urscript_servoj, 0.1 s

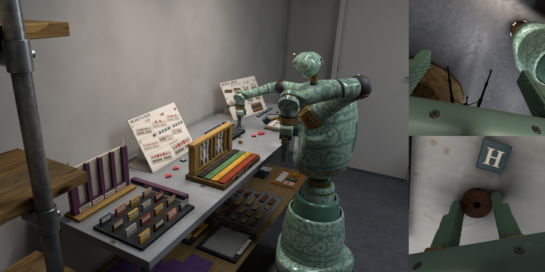R joints 94 55 -103 63 -110 86 -32, 559 -474 17, 0 -1 -100, 26 -97 1, 36. L joints 54 147 -56 117 153 -92 5, 175 563 275, 0 1 -100, 0 -100 -1, 110. Torso joints 280. Base. Camera 109 1929 839, 26 -90 -35, -96 -28 0
servoj([1.6337, 0.9591, -1.7949, 1.1009, -1.9282, 1.5033, -0.5595]) # right
rq_move(172) # right
servoj([0.9344, 2.5695, -0.9757, 2.0424, 2.6670, -1.6064, 0.0869]) # left
rq_move(0) # left
set_torso([0.280])
set_base([0.000, 0.000, 0.0000])

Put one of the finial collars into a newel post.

servoj([1.6772, 0.9725, -1.8015, 1.1249, -1.9424, 1.5487, -0.5684]) # right
rq_move(188) # right
set_base([0.000, 0.000, 0.0003])
